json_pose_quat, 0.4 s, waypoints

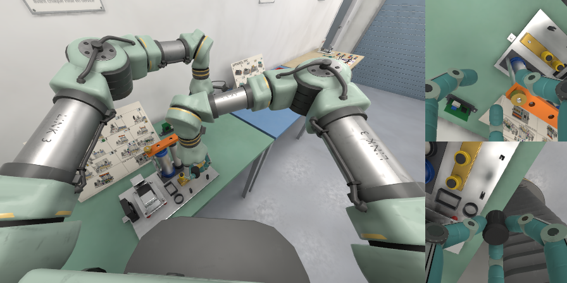R 380 81 1059, 0 0 -100, -71 -71 0, 24, tips 0 -21 146, 18 10 146, -17 9 147. L 623 74 1139, 0 0 -100, -92 -40 0, 50, tips 0 33 147, 28 -17 147, -29 -16 147. Base. Camera 109 5 1489, 70 4 -72, 5 -100 0
{"right": {"position": [0.380, 0.081, 1.059], "rotation": [0.002, 0.924, -0.382, 0.001], "gripper": 0.024, "thumb": [0.000, -0.021, 0.146], "index": [0.018, 0.010, 0.146], "middle": [-0.017, 0.009, 0.147]}, "left": {"position": [0.623, 0.074, 1.139], "rotation": [0.000, 0.836, -0.549, -0.001], "gripper": 0.050, "thumb": [0.000, 0.033, 0.147], "index": [0.028, -0.017, 0.147], "middle": [-0.029, -0.016, 0.147]}, "base": [0.000, 0.000, 0.000]}

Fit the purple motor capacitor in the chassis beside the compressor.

{"right": {"position": [0.472, 0.079, 1.010], "rotation": [-0.003, 0.926, -0.378, 0.002], "gripper": 0.009, "thumb": [0.000, -0.006, 0.139], "index": [0.000, 0.001, 0.137], "middle": [0.002, -0.001, 0.135]}, "left": {"position": [0.573, 0.198, 1.152], "rotation": [0.000, 0.946, -0.325, 0.000], "gripper": 0.051, "index": [0.029, -0.017, 0.147], "middle": [-0.029, -0.016, 0.146]}}
